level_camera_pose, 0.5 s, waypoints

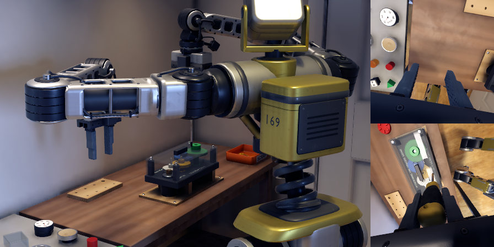R 17 301 1593, 0 100 1, 78 1 -62, 33. L -216 412 1391, 0 100 0, 60 0 80, 46. Base. Camera 600, 0 24 97, 100 0 0
R504575648500600501578501438033 L446603598500600500560500580046 B500500500

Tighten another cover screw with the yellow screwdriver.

R494576632500600501600500499023
